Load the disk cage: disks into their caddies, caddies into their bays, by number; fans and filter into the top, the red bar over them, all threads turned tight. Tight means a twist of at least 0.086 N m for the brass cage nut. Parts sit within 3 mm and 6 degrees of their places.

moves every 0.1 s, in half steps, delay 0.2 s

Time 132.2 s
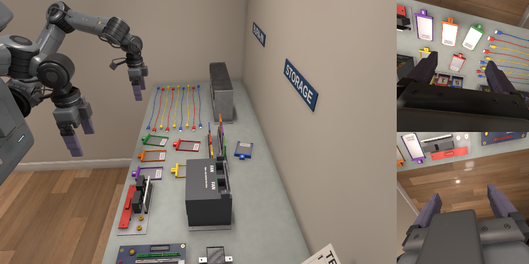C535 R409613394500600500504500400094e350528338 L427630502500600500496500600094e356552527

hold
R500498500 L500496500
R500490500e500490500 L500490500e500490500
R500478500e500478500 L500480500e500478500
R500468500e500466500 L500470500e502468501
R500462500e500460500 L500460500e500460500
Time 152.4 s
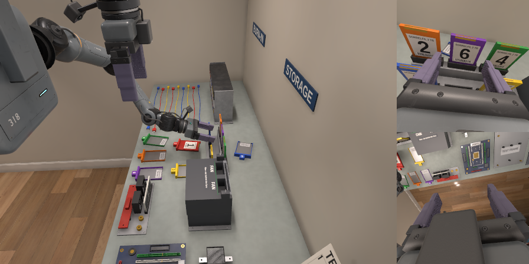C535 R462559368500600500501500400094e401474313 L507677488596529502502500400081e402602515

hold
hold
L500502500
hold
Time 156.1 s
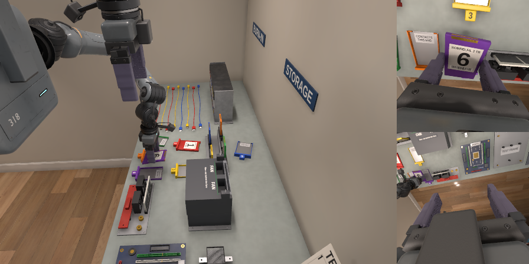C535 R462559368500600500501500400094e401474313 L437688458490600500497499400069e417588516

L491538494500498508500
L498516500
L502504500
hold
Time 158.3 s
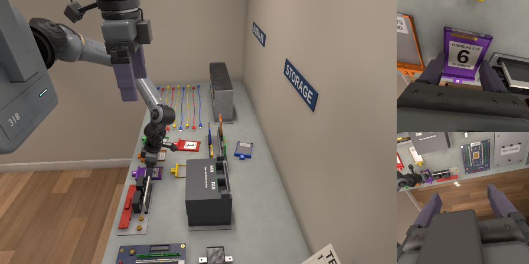C535 R462559368500600500501500400094e401474313 L433701455476597499503500400054e420595510

hold
hold
L500500500
hold
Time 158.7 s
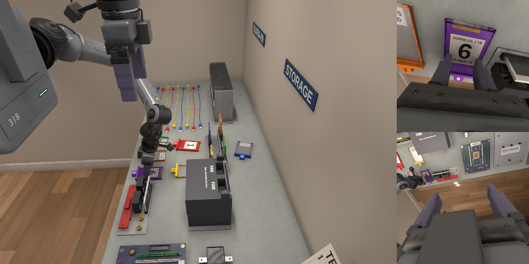C535 R462559368500600500501500400094e401474313 L430701455477597500503500400044e419595511

L500504500
L500508500
L500512500
L498514500
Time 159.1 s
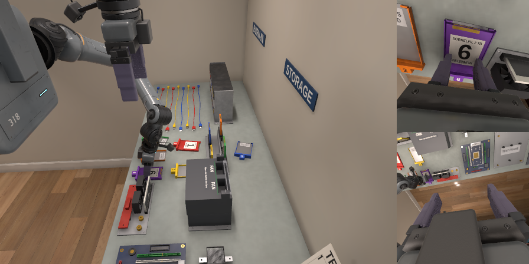C535 R462559368500600500501500400094e401474313 L430702455477597499503500400044e419595511

L498518500
L496522501
L496524501
L496524501
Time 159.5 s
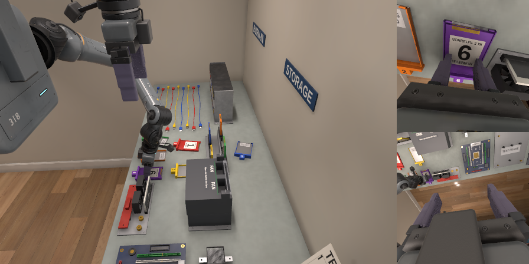C535 R462559368500600500501500400094e401474313 L430703455477597499503500400044e419595511

hold
L499500498
L499500498500500500500
R500500500
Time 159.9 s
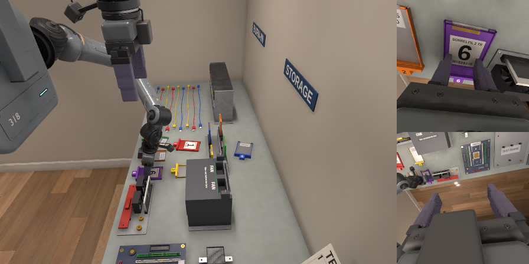C535 R462559368500600500501500400094e401474313 L430703455478597500503500400044e419595511

hold
hold
L500486500
L504472501500500498537
L518472504500500490500
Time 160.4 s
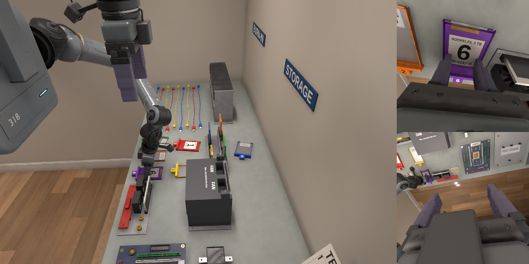C535 R462559368500600500501500400094e401474313 L430702455478597499503500400044e418595511

L533480508501500480500
L559490510501500461500
L582496509501500445500
L584498509501500443500
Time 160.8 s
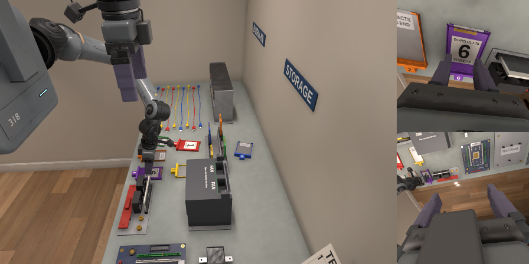C535 R462559368500600500501500400094e401474313 L436697456489599500503500400054e415591516

L578496510501500445500e447498526
L574496509500502447500e439508523
L569496512502500449500e450512513
L569494512501500451500
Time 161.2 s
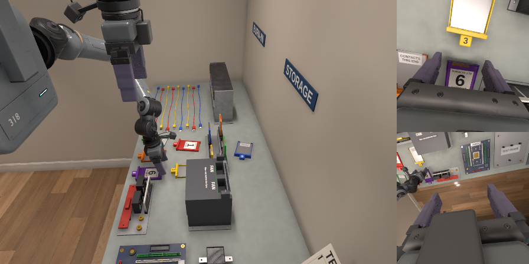C535 R462559368500600500501500400094e401474313 L454696458530595500503499400081e405591521

L570492510501500451500
R500500500 L569492512502500449500e492538482
L580490510501500443500e483564467
L587488514503500435500e485580449
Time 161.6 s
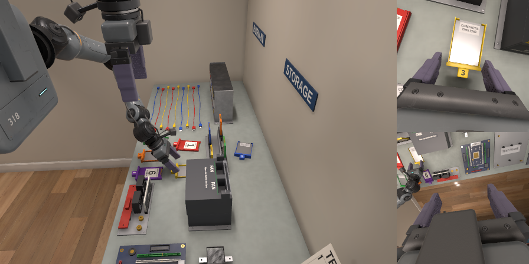C535 R462559368500600500501500400094e401474313 L469695460562579501502499400081e401596520

L583486515503500433500
L573484513504500439500
L558486507503500453500
L540490503501500467500
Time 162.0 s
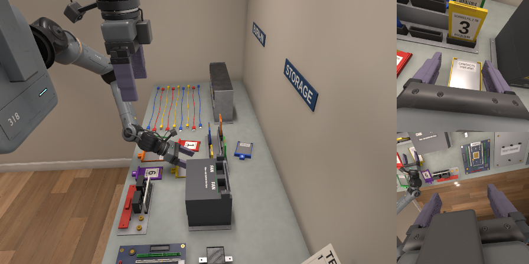C535 R462559368500600500501500400094e401474313 L486693463590544502502499400081e400611508

L524494504501500480500
L510498502500500490500
L502500500
hold
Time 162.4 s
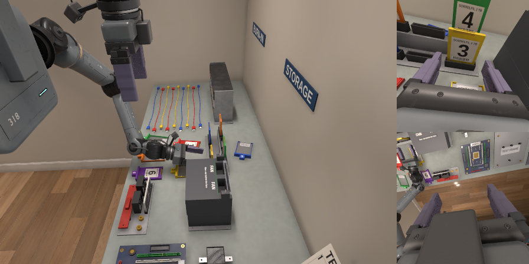C535 R462559368500600500501500400094e401474313 L494691464597524502502500400081e401617501

hold
L514504501
L529506501
L537506500
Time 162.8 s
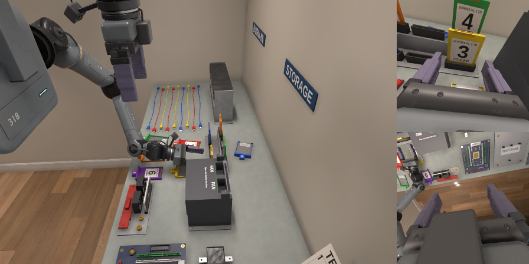C535 R462559368500600500501500400094e401474313 L494691464597523502502500400081e402617500

L534506502
L522504501
L511502498500500500477
hold
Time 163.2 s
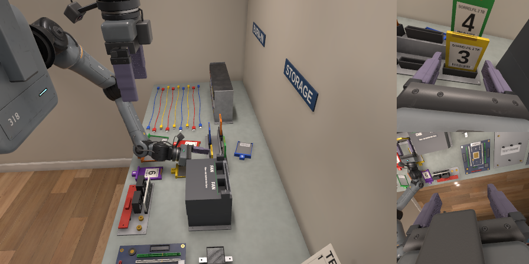C535 R462559368500600500501500400094e401474313 L502692464597523502502500400081e405618498

hold
hold
hold
hold
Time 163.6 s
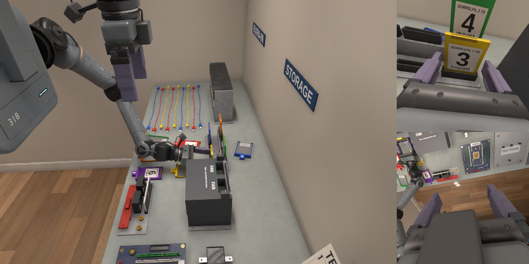C535 R462559368500600500501500400094e401474313 L502692464597523502502500400079e405618497

L500498500
L500482500
L500466500500500502500
L498460500499502506500
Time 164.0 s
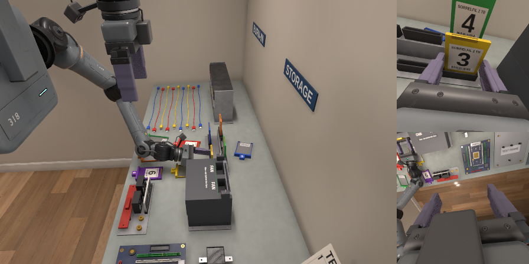C535 R462559368500600500501500400094e401474313 L502692464597523502502500400069e405618499

L495466497499506512500
L488478491503520523500
L483486486504534534500
L477490484508550545500
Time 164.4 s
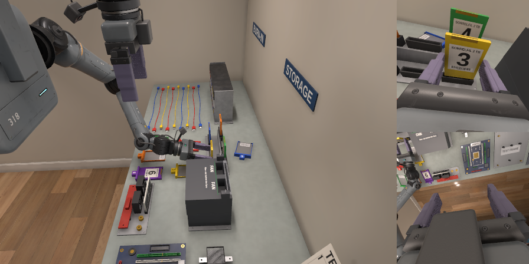C535 R462559368500600500501500400094e401474313 L501684463595530498498500400069e404608509

L468494480512562552500
L463500483518562556500
L462506487524552555500
L465510492527534552500e550456497
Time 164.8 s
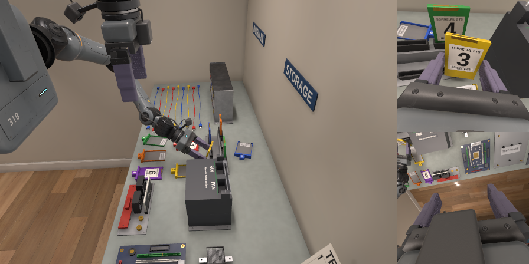C535 R462559368500600500501500400094e401474313 L496682459574560469461501408069e406588522

L467516499529516550500
L469524501532490555500
L470526503532466557500
L471526501528446558500
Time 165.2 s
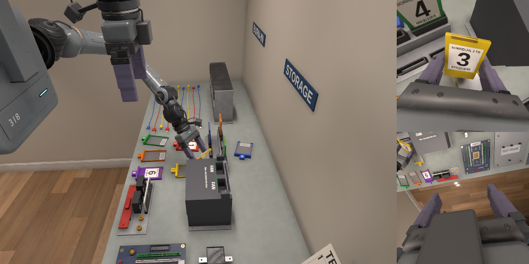C535 R462559368500600500501500400094e401474313 L488685458538588473443499418069e418582519

L469528503523436559500
L472528497516440555500
L474530496509450547500
L479532495506466536500
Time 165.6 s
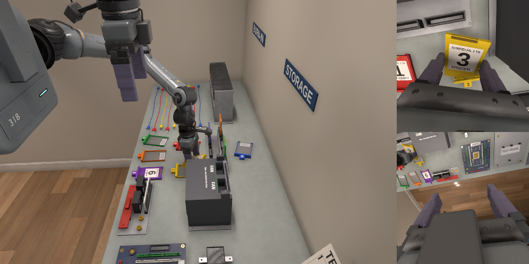C535 R462559368500600500501500400094e401474313 L481691459502600498480498402069e434587502

L485532494502482525500
L493522496
L498512500
L501504502500500500500
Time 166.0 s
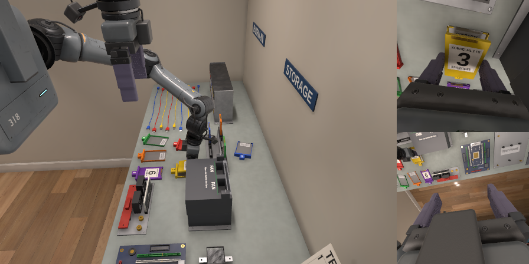C535 R462559368500600500501500400094e401474313 L477698458478597499502500400069e440592491

hold
hold
hold
L499506498
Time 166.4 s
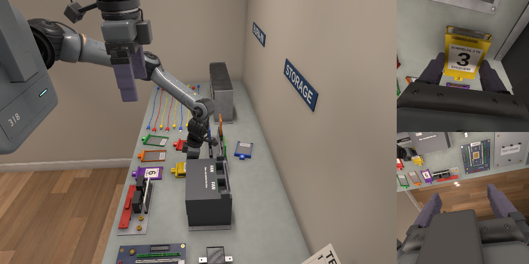C535 R462559368500600500501500400094e401474313 L477699458477597499502500400069e440592490

L498512500500500502500
L496516499
L498514500
L500508500
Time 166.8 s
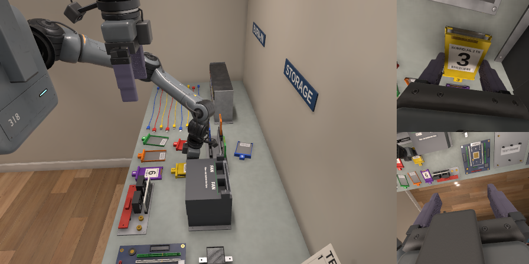C535 R462559368500600500501500400094e401474313 L477701458477597499502499400069e441593489

L502504500500500500510
L502502500500500500507
L500500500
hold
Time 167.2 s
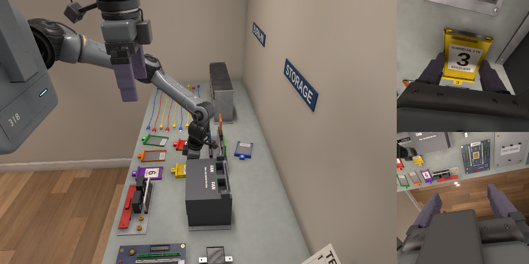C535 R462559368500600500501500400094e401474313 L477702458476597499502500400069e441594488

hold
hold
hold
L500498500
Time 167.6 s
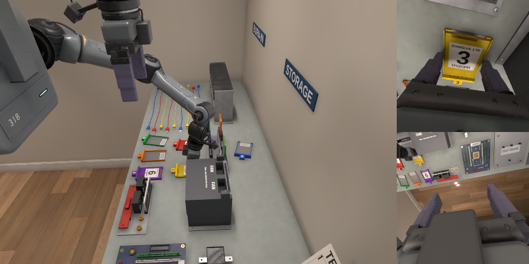C535 R462559368500600500501500400094e401474313 L477702458477597499502500400076e441594488

L498496500500500500468
L490496500
L480498499500500498500
L484500500
hold
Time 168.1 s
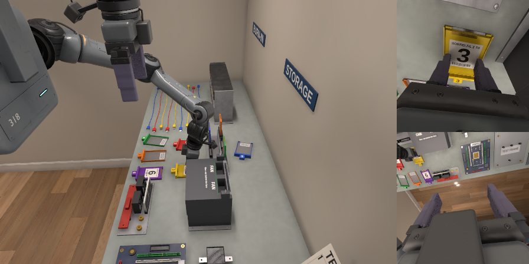C535 R462559368500600500501500400094e401474313 L475702458477597499502500400044e439594490

hold
hold
L500502500
L500506500
L498514500
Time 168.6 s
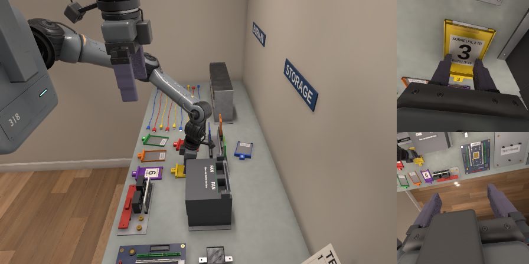C535 R462559368500600500501500400094e401474313 L474702458477597499502500400044e439594491

L496518501
L494522501
L492528500
L492528500
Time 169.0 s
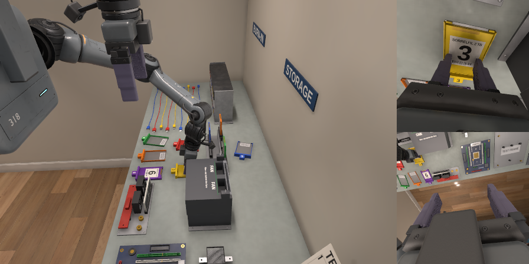C535 R462559368500600500501500400094e401474313 L474702458478597499502500400044e439594491

L492530500
hold
L492528500
L494516501
L496504499
L498502500
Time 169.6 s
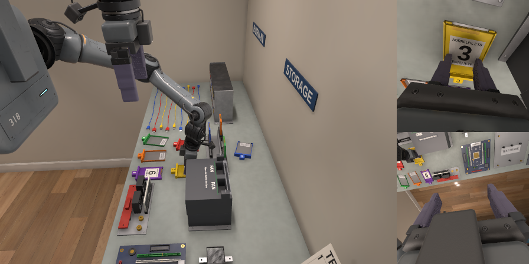C535 R462559368500600500501500400094e401474313 L474703458478597499502500400044e439594491

hold
L498502500
hold
L498500500
L498486500
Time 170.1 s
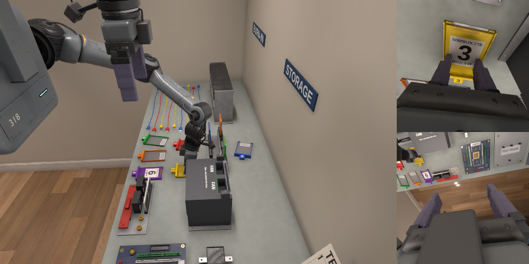C535 R462559368500600500501500400094e401474313 L474703458478597499502500400044e439594491

L502474500501500496537
L518468504500500482500
L531472507500500465500
L549476511502500441500
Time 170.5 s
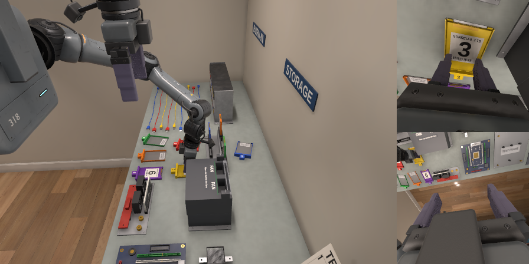C535 R462559368500600500501500400094e401474313 L476698458483599500502500400046e437592495

L561476510502500422500
L555476509501500426500
L548478507501500436500e429510547
L548478507502500441500e431522533
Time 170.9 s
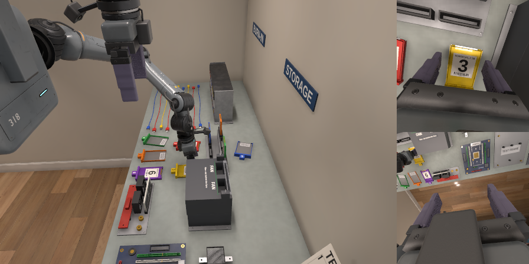C535 R462559368500600500501500400094e401474313 L487693460532595501502500400081e424589511

L541478510501500445500
L541478510501500445500
L541478510501500445500
L539478507501500445500e486544480
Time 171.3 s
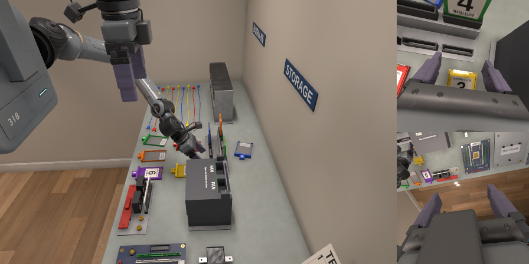C535 R462559368500600500501500400094e401474313 L497688461568574501502500400081e413593516

L541472510502500439500e490562465
L538472511504500437500
L531476509504500449500
L521482505502500464500
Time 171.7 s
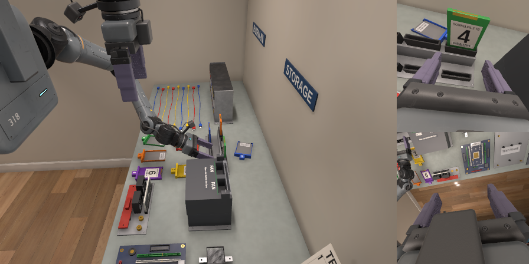C535 R462559368500600500501500400094e401474313 L505682464592539502502499400081e411603510

L510492502501500480500
L502498499
hold
hold
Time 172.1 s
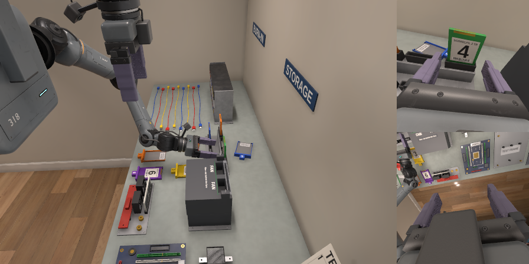C535 R462559368500600500501500400094e401474313 L508680464597523502502500400081e411609505

hold
L513504499
L527506500
L537506500
